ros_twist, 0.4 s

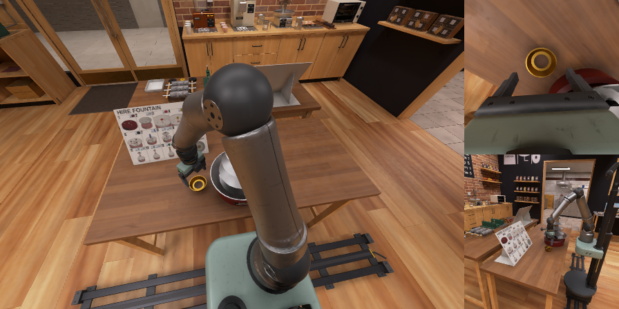R 407 243 100, -1 0 -100, 71 -70 0, 100. Base. Camera 8 138 710, 63 -10 -77, -16 -99 0

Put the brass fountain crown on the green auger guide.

twist: {linear: {x: 0.000, y: 0.007, z: -0.091}, angular: {x: -0.01, y: 0.00, z: 0.00}}
gripper: {position: 0.103}
cmd_vel: {linear: {x: 0.000, y: 0.000}, angular: {z: 0.000}}
